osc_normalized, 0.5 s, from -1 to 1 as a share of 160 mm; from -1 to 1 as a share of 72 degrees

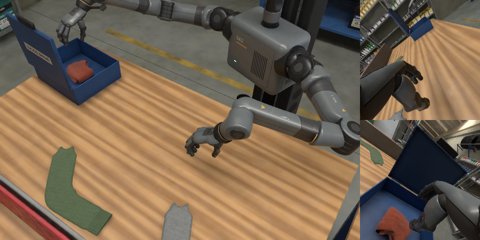R 622 -570 189, 19 3 -98, 98 11 19, 61, tips 17 10 124, 27 87 125, 6 87 125, -16 86 121. L 523 197 114, -1 0 -100, -45 89 0, 50, tips 17 -14 123, 27 -80 125, 6 -80 124, -16 -80 121. Base. Camera 1040 746 1045, -41 -55 -72, -80 60 -1

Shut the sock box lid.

[-0.075, -0.019, 0.361, 0.022, -0.171, 0.081, 0.03, 0.000, 0.043, 0.000, -0.005, -0.055, 0.000, 0.000, -0.044, -0.001, 0.004, -0.046, 0.000, 0.000, 0.000, 0.000, 0.000, 0.000, 0.000, -0.04, 0.000, 0.000, 0.000, 0.000, 0.000, 0.000, 0.000, 0.000, 0.000, 0.000, 0.000, 0.000, 0.000, 0.000, 0.000]
